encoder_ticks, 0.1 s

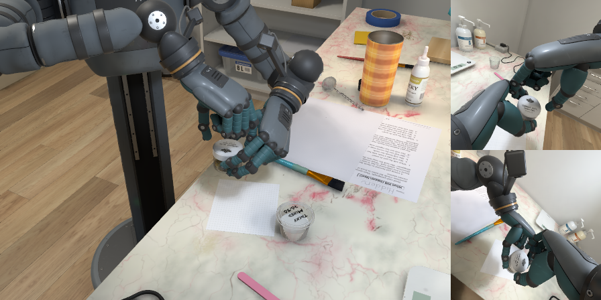R joints 94 15 -85 105 73 -65 41, 397 112 149, 0 0 -100, 59 81 0, 38, tips 15 10 125, 16 83 126, 6 43 74, -10 40 66, -21 39 59. L joints 5 34 6 124 74 -72 36, 399 111 109, -9 -79 -60, -99 11 0, 42, tips 15 -16 125, 24 -72 126, 6 -74 126, -10 -43 56, -22 -42 51. Torso joints 619. Camera 1021 -64 594, -78 21 -59, 28 96 -2
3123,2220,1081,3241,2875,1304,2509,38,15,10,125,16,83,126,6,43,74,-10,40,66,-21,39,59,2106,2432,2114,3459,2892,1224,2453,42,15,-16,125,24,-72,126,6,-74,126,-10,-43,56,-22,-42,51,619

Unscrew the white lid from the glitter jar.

3107,2223,1070,3248,2853,1313,2517,39,15,9,125,16,84,126,6,43,74,-10,41,66,-21,39,59,2106,2432,2114,3459,2892,1224,2453,27,16,-32,122,23,-66,125,6,-63,123,-10,-43,56,-22,-42,50,619
